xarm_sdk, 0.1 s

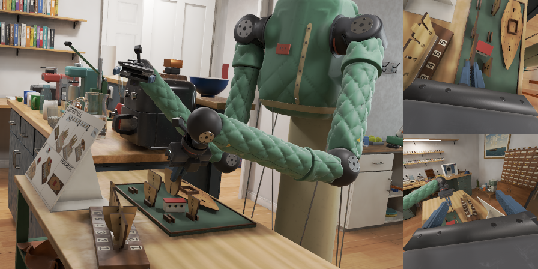R 680 -309 395, 78 63 -7, 63 -76 15, 110. L 823 57 145, -22 -57 -79, -93 36 0, 5. Base. Camera 1767 903 466, -77 -62 -15, -64 76 9
right.set_servo_cartesian([679.6, -309.2, 395.1, 115.8, -80.5, 103.4])
right.set_gripper_position(850)
left.set_servo_cartesian([822.8, 56.6, 145.3, -180.0, -37.9, -111.3])
left.set_gripper_position(39)
base.move(0.0, 0.0, 0.0)

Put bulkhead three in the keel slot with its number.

right.set_servo_cartesian([679.5, -309.1, 395.2, 116.0, -80.4, 103.2])
left.set_servo_cartesian([826.0, 56.6, 149.7, -180.1, -37.9, -109.7])
left.set_gripper_position(0)
